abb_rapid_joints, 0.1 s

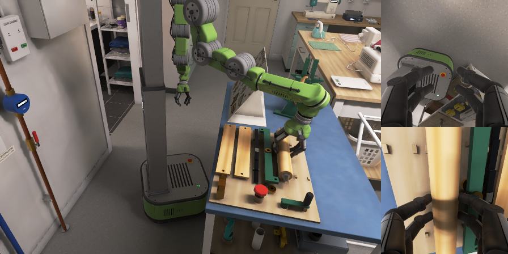R joints 53 15 57 20 131 126 -73, 353 -599 914, -16 8 -98, -89 42 18, 41, tips 19 -27 145, 18 30 146, -18 30 146, -18 -27 146. L joints 74 -7 3 65 155 86 -88, 135 387 604, -6 -20 -98, 98 19 -10, 40, tips 18 28 147, 18 -27 147, -18 -27 147, -18 27 147. Torso joints 783. Base. Camera -221 -1307 1574, 20 80 -56, 97 -22 3
T_ROB_R: MoveAbsJ [53.4,15.1,56.7,20.3,130.7,126.0,-73.2], vmax, fine, tool0;
T_ROB_R: g_MoveTo 40.6;
T_ROB_R: Set_thumb [18.6,-26.9,145.2];
T_ROB_R: Set_index [18.4,29.7,145.9];
T_ROB_R: Set_middle [-18.4,29.5,146.1];
T_ROB_R: Set_ring [-18.4,-27.3,145.6];
T_ROB_L: MoveAbsJ [74.1,-7.1,2.8,64.8,154.9,86.0,-87.7], vmax, fine, tool0;
T_ROB_L: g_MoveTo 39.6;
T_ROB_L: Set_thumb [18.4,28.2,146.8];
T_ROB_L: Set_index [18.4,-27.4,146.8];
T_ROB_L: Set_middle [-18.4,-27.4,146.8];
T_ROB_L: Set_ring [-18.4,27.4,146.8];
Set_torso [782.6];
Set_base [0.0,0.0,0.0];

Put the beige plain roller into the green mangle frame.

T_ROB_R: MoveAbsJ [52.2,14.8,62.2,19.1,127.0,132.7,-72.4], vmax, fine, tool0;
T_ROB_R: g_MoveTo 25.6;
T_ROB_R: Set_thumb [18.5,12.2,125.1];
T_ROB_R: Set_index [18.4,-25.5,111.8];
T_ROB_R: Set_middle [-18.4,-25.5,111.3];
T_ROB_R: Set_ring [-18.4,26.1,110.9];
T_ROB_L: MoveAbsJ [74.3,-6.8,2.6,64.4,155.0,85.8,-87.8], vmax, fine, tool0;
T_ROB_L: g_MoveTo 40.0;
T_ROB_L: Set_thumb [18.4,28.6,146.9];
T_ROB_L: Set_index [18.4,-27.7,146.9];
T_ROB_L: Set_middle [-18.4,-27.7,146.9];
T_ROB_L: Set_ring [-18.4,27.7,146.9];
Set_base [-0.2,-0.1,0.0];
